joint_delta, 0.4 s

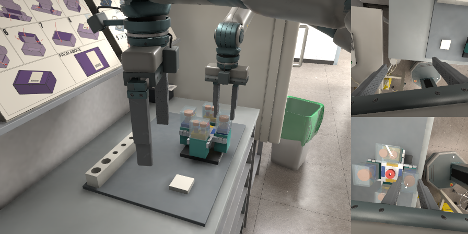R joints 119 43 -123 123 -78 69 -5, 504 -222 1072, 0 0 -100, -97 24 0, 43. L joints 122 33 -112 90 -64 87 -129, 635 203 1231, 0 0 -100, 0 -100 0, 128. Torso joints 787. Base. Camera 523 620 1484, 15 -88 -45, -99 -16 -2

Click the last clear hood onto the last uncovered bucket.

R492501496508480491512490 B500500500
